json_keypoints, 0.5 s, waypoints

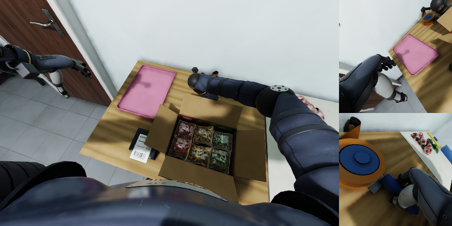R 592 -157 18, 0 0 -100, 19 -98 0, 19, tips 15 28 124, 21 63 126, 4 59 125, -12 56 122, -27 58 109. L 398 369 308, 0 0 -100, -94 34 0, 86, tips 15 3 124, 21 -97 125, 4 -97 125, -13 -98 121, -27 -96 106. Base. Head 7 60. Camera 116 8 669, 49 6 -87, 12 -99 0
{"right": {"points": [591.6, -157.0, 137.8, 588.1, -138.2, 17.8, 595.6, -176.0, 17.8], "thumb": [14.8, 27.6, 124.3], "index": [20.8, 63.3, 126.0], "middle": [3.8, 59.0, 124.8], "ring": [-12.4, 55.7, 121.9], "little": [-27.2, 57.9, 109.3]}, "left": {"points": [398.3, 369.1, 427.6, 348.7, 387.2, 307.6, 447.9, 351.2, 307.6], "thumb": [15.0, 3.3, 124.4], "index": [20.6, -97.0, 125.3], "middle": [3.6, -97.5, 125.2], "ring": [-12.7, -98.2, 121.3], "little": [-27.1, -96.2, 106.4]}, "base": [0.0, 0.0, 0.000], "head": [0.121, 1.049]}

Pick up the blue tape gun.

{"right": {"points": [591.3, -157.0, 137.7, 589.7, -147.3, 17.7, 593.5, -166.9, 17.7], "thumb": [20.2, 68.5, 104.6], "index": [20.0, 37.2, 114.7], "middle": [4.8, 46.1, 118.2], "ring": [-11.5, 49.0, 119.0], "little": [-27.2, 55.9, 109.3]}, "left": {"points": [398.2, 368.6, 427.9, 348.3, 386.9, 307.9, 447.8, 350.8, 307.8], "thumb": [15.2, 3.8, 124.4], "index": [20.6, -97.2, 125.2], "middle": [3.7, -97.0, 125.1], "ring": [-12.6, -97.3, 121.5], "little": [-27.8, -97.8, 106.2]}}
